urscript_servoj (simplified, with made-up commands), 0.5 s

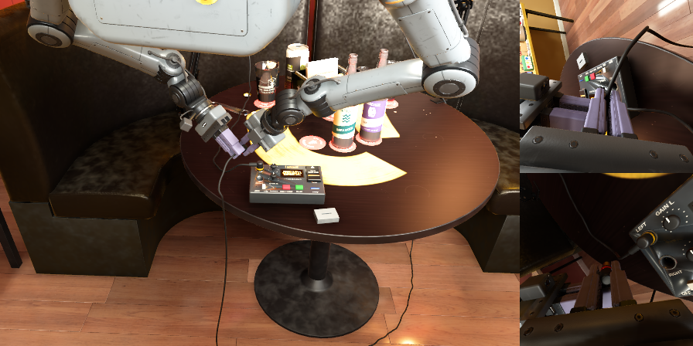R joints 34 37 -91 102 -13 -27 -46, 329 12 878, 24 60 -76, -28 -71 -65, 17. L joints 36 38 -83 88 -42 10 101, 302 30 877, -23 -73 -64, 24 59 -77, 10. Torso joints 758. Camera -668 -276 1510, 80 20 -57, 25 -97 1
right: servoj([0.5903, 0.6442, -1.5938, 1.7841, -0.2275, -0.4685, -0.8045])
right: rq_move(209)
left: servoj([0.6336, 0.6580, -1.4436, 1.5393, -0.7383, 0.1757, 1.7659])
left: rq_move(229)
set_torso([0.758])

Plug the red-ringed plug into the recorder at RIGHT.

right: rq_move(255)
left: servoj([0.6358, 0.6546, -1.4432, 1.5334, -0.7450, 0.1814, 1.7709])
left: rq_move(191)
